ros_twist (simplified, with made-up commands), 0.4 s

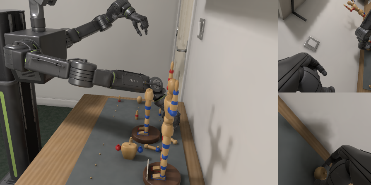R 726 -174 26, 0 -18 -98, 100 0 0, 15, tips 13 19 104, 12 57 105, 6 37 62, -8 34 56, -18 33 50. L 542 168 371, 42 1 -91, -72 61 -33, 17, tips 13 -19 104, 12 -60 105, 6 -37 62, -8 -33 55, -18 -33 50. Base. Camera 672 -1070 538, -10 92 -38, 99 13 6

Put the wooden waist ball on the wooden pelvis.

right_twist: {linear: {x: 0.000, y: 0.000, z: 0.000}, angular: {x: 0.00, y: 0.00, z: 0.00}}
right_gripper: {position: 0.000}
right_thumb: {thumb_x: 0.002, thumb_y: 0.014, thumb_z: -0.004}
right_index: {index_x: 0.005, index_y: -0.014, index_z: -0.004}
right_middle: {middle_x: 0.000, middle_y: 0.000, middle_z: -0.006}
right_ring: {ring_x: 0.000, ring_y: 0.000, ring_z: -0.008}
right_little: {little_x: 0.002, little_y: -0.002, little_z: -0.005}
left_twist: {linear: {x: 0.000, y: 0.000, z: 0.000}, angular: {x: 0.00, y: 0.00, z: 0.00}}
left_gripper: {position: 0.017}
left_thumb: {thumb_x: 0.000, thumb_y: 0.000, thumb_z: 0.000}
left_index: {index_x: 0.000, index_y: 0.000, index_z: 0.000}
left_middle: {middle_x: 0.000, middle_y: 0.000, middle_z: 0.000}
left_ring: {ring_x: 0.000, ring_y: 0.000, ring_z: 0.000}
left_little: {little_x: 0.000, little_y: 0.000, little_z: 0.000}
cmd_vel: {linear: {x: 0.000, y: 0.000}, angular: {z: 0.000}}
